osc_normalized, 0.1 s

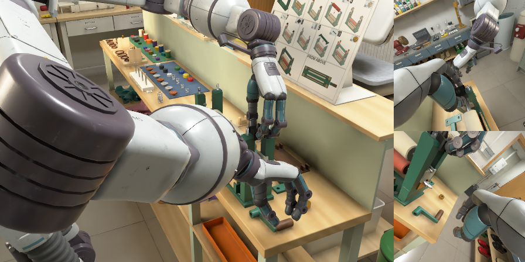R 495 -428 93, 16 -17 -97, 99 7 15, 25, tips 21 35 153, 30 80 155, 5 80 154. L 532 -253 218, -20 0 -98, -2 100 0, 28, tips 21 -34 152, 30 -82 154, 6 -83 154. Base. Camera 77 -1002 672, 32 82 -47, 92 -38 -4

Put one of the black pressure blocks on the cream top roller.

[0.000, 0.000, 0.000, 0.000, 0.000, 0.000, 0.58, 0.000, 0.000, 0.000, 0.000, 0.000, 0.000, 0.000, 0.000, 0.000, -0.004, -0.001, -0.047, 0.000, 0.000, 0.000, 0.77, 0.000, 0.000, 0.000, 0.000, 0.000, 0.000, 0.000, 0.000, 0.000, 0.000, 0.000, 0.000]
